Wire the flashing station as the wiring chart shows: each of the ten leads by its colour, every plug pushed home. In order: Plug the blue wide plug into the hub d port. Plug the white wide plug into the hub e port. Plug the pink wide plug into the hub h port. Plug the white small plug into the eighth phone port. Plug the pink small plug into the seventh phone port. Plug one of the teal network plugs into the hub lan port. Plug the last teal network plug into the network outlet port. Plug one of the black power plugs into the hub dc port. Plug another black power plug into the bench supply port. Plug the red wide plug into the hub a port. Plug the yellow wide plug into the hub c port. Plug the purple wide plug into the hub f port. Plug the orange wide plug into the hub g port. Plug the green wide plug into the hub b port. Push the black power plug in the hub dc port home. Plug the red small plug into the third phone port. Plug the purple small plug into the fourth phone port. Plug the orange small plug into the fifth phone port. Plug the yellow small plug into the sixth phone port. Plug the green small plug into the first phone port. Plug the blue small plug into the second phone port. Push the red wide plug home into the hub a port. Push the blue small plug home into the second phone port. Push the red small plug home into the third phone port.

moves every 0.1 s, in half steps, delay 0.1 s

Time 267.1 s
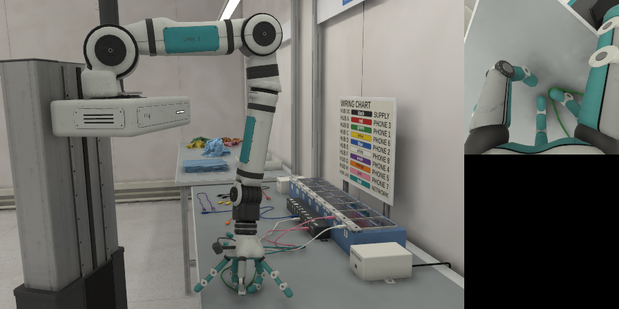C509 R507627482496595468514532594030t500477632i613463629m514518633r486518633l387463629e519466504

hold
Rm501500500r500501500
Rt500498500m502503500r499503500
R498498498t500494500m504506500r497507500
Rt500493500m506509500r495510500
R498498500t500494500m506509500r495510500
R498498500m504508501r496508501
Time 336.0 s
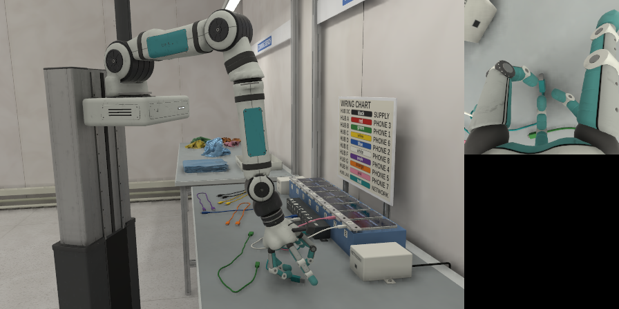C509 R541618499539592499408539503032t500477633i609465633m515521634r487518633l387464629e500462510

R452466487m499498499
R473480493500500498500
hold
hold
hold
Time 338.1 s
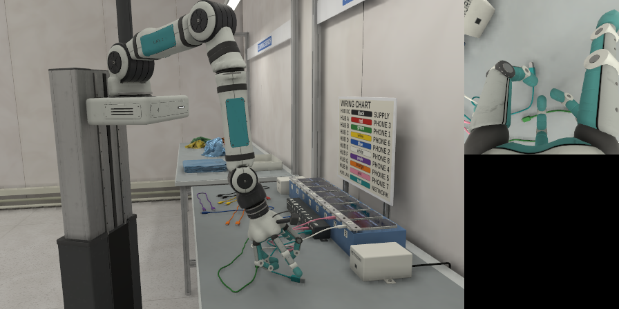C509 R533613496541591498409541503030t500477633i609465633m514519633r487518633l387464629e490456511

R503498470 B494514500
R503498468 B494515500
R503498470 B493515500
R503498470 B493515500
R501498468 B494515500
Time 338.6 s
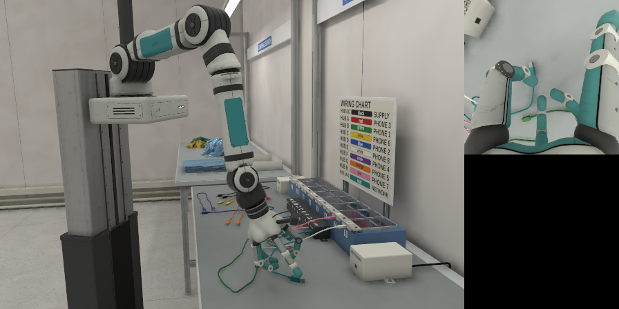C509 R533613496541591498409541503030t500477633i609465633m514519633r487518633l387464629e485458517

R503498468 B494515500
R503500470 B494515500
R503498472 B494515500
R503498472 B494514500
R501498474 B495513500
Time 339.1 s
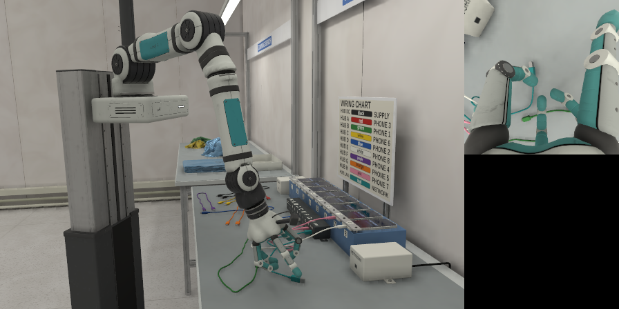C509 R533613496541591498409541503030t500477633i609465633m514519633r487518633l387464629e481460523

R501498474 B495512500
R502498476 B495512500
R502498478 B495511500
R502498480 B496510500
R502498480 B496509500
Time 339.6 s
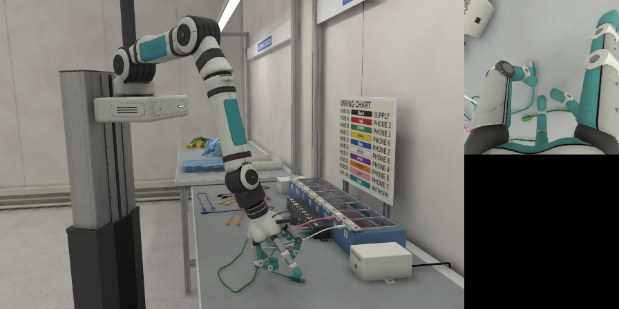C509 R533613496541591498409541503030t500477633i609465633m514519633r487518633l387464629e479462527

R500498484 B497508500
R499496486 B497507500
R499498488 B497506500
R499498492 B498505500
R499498494 B499504500
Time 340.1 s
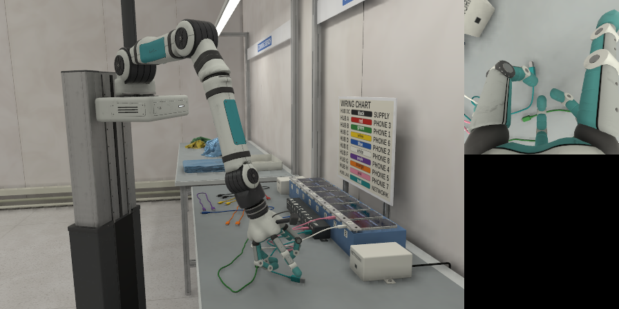C509 R533613496541591498409541503030t500477633i609465633m514519633r487518633l387464629e477464530

hold
R500498500
hold
R498498500
hold
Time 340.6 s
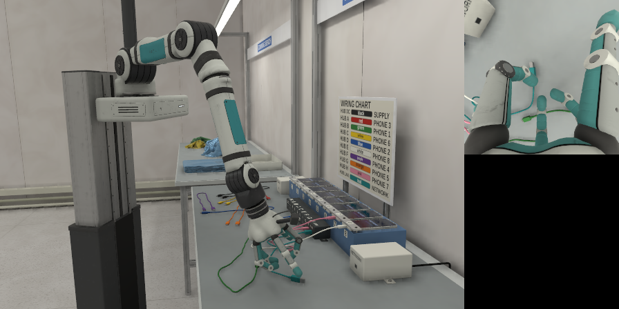C509 R533613496541591498409541503030t500477633i609465633m514519633r487518633l387464629e477464531

hold
R501498508500510498500
R503496514500518498500
R504496516500520498500
R501496514500520498500
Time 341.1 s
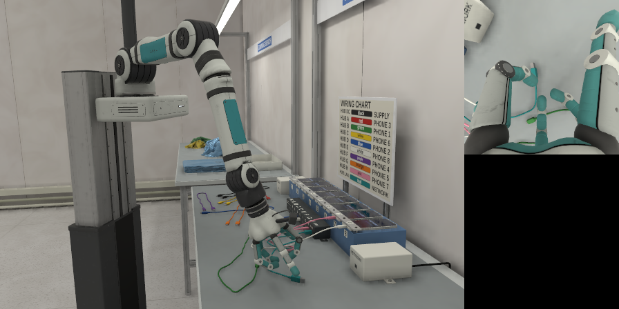C509 R534613498541591495410542511030t500477633i609465633m514519633r487518633l387464629e478463532

R501496514500520498500
R501496514500520498500
R501498514498520498500
R501498514498518498500
R503498514500518498500
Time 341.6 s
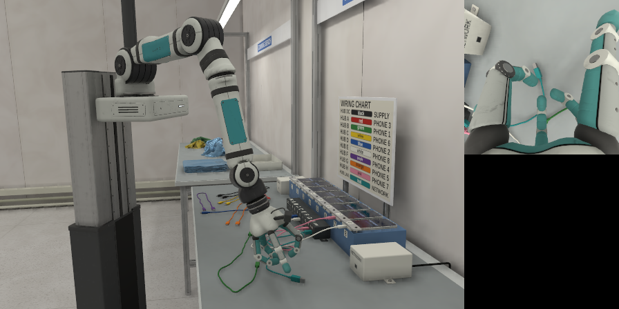C509 R535612501541590486414543528030t500477633i609465633m514519633r487518633l387464629e481461535

R503496514500520498500
R503496514498522498500
R503496514498520498500
R501498508500512498500
hold
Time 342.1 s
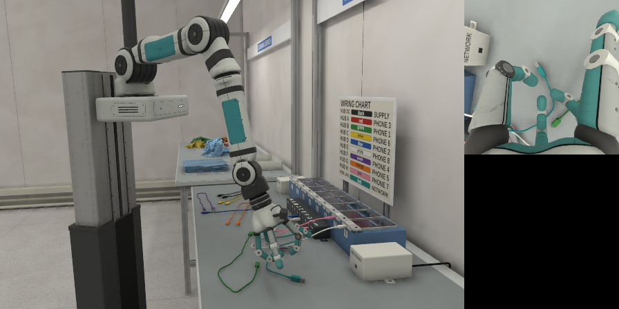C509 R536612505539589478422545543030t500477633i609465633m514519633r487518633l387464629e485460540

R498498500
hold
R500500500
R508514495
R515530490500502500500
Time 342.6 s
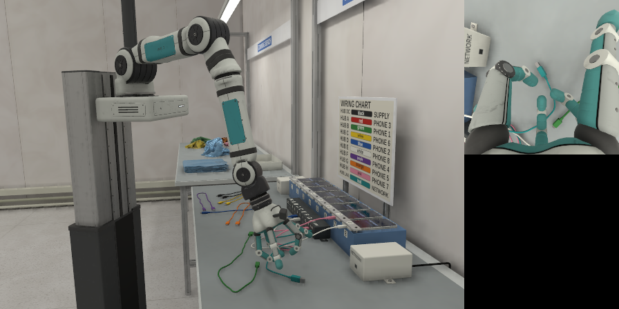C509 R537613504540589478422545543030t500477633i609465633m514519633r487518633l387464629e485461540

R517538490
R517538490
R511532493
R504524496500502500500
R500520500
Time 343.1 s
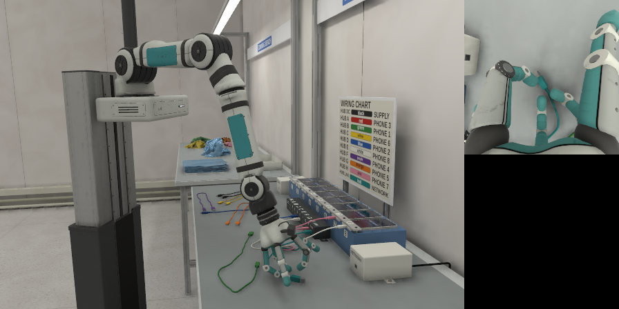C509 R541623502539589478422545544030t500477633i609465633m514519633r487518633l387464629e486471540

R498518500
R498512500
hold
Rr500501500
hold
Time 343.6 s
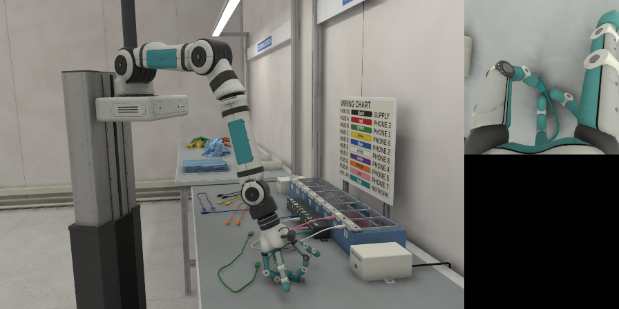C509 R541626502538590478423544545029t500477633i609465633m513518632r487518632l387464629e487475540

Rt500502500m499499500r501499500
Rt500505500m497496500r503497500
R500504500t500505500
Rt500505500r503497500
Rt500505500m497497500r503497500
Rm497497500r503497500
Rt500501499m499500500r501500500
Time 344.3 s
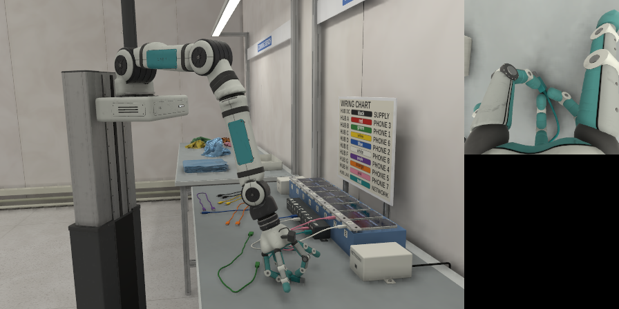C509 R541626502538590478422544545019t500483633i609465633m511514632r489514632l387464629e487475540

Rt500502499i502499498m498498499r501499499l503501502
Rt500503498i499500501m498498498r502498498l506502505
Ri496501503l506502505
R498502500i495501504l506502505
R498502500i496501503l506502505
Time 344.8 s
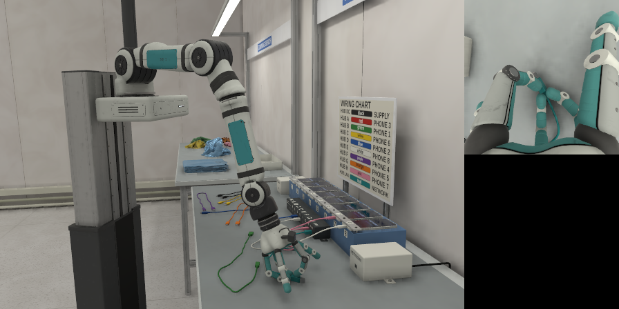C509 R541626502539589478423545545014t500487631i608465634m509512632r490513632l392465633e487475540

Ri495502504l506502505
Rl506502504
Rl506502504
Rl506502504
Rl506502503
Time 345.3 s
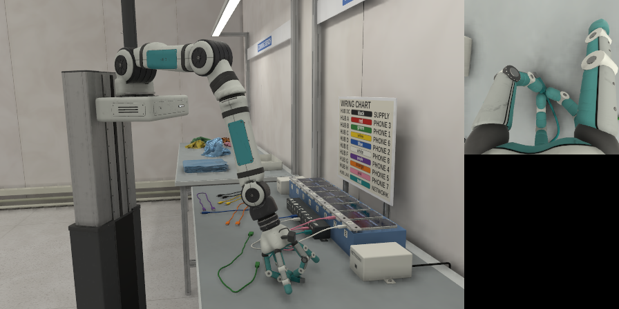C509 R541626502539589478423545545013t500488630i601467639m510512632r490512632l400468639e487476540

hold
hold
Rl501500501
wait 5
R498496500
R498490500
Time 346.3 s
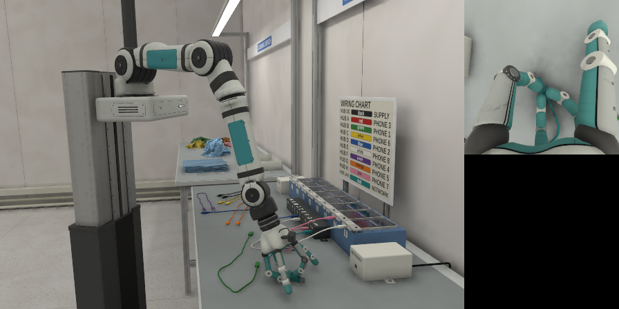C509 R541626502539589478423545545013t500488630i601467639m510512632r490512632l407470643e487475540

R498484500t500501500
R498480500m498499499
R498474500
R498474502
R498482502m497498499r502499499
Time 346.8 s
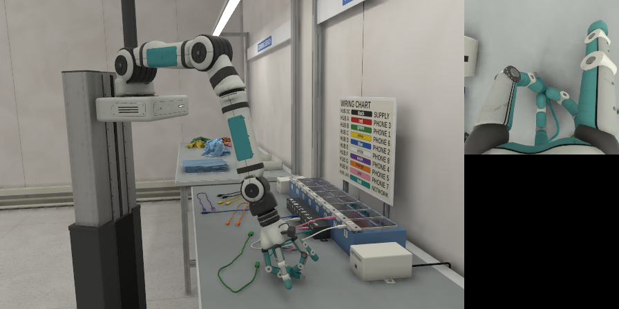C509 R541622502539589477423545545012t500489630i601467639m510511632r490512632l407470643e486471540

hold
R498498500
hold
Rt500501500r503498499
R500498502500498498500
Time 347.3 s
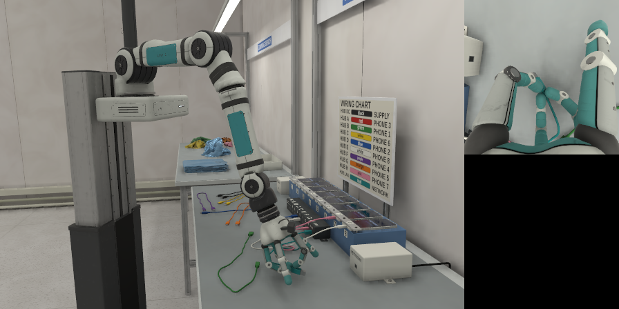C509 R541620502539589478423545545011t500489630i601467639m509510632r490512632l407470643e486469540

R510498503498490498500
R518498504498482498500i501500499
R522496504500480496500t500500501i502499499r502499499l497499498
R522496504500480496500t500499501i503499498m498500499r502500499l495498497
R522496504500480496500i502499498l493498495
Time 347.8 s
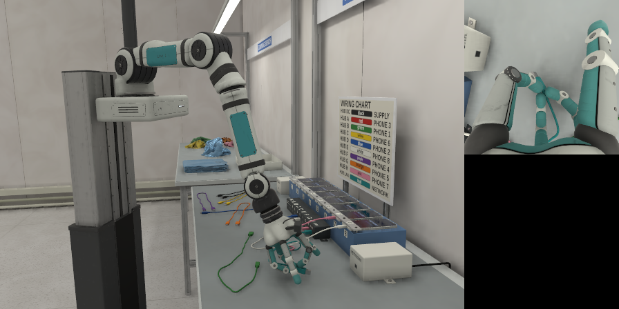C509 R545620502543588481419547535010t500490630i601467639m509510632r490511632l406470643e486471540

R520498504500480496500t500499501i503499497l492497495
R522498504498480496500i504498496m498500500r501500500l492498495
R523498506498480496500t500499501i504499497l493498495
R523496506500480496500i503499498l495499496
R527496505500478496500i502499498l496499497
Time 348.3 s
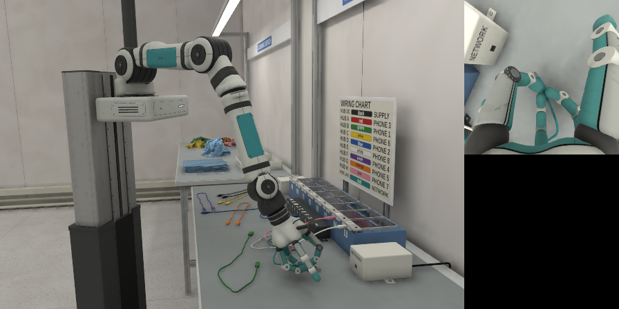C509 R553620504549587490415550517011t500488632i607465634m509510633r490512633l395466636e486475539

R537500506499478494500i502499498l497499497
R545502508501478492500m499500499l498499498
R547502507501480494500
R545504508499482494500i502500499l498499499
R543504510499486492500
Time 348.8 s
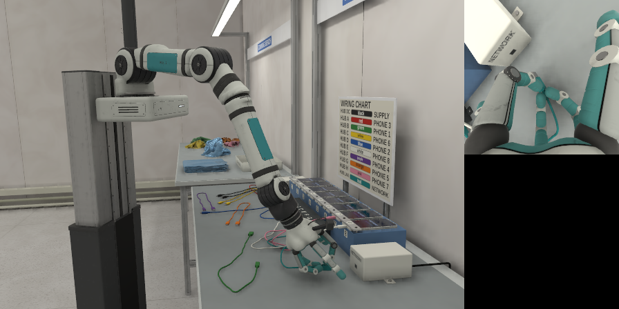C509 R563620505554584500416554501011t500488632i609464633m509511633r490512633l391465633e486481540

R539504508499488492500
R522500504500492496500i501500499
R504498502l499500499
hold
hold
